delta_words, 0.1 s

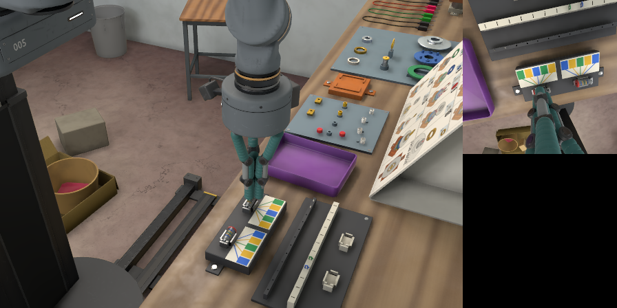R 34 535 619, 0 100 0, 9 0 -100, 2. Camera 1391, 0 60 80, 100 1 0

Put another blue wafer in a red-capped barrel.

R down 4 ccw 1 close 2
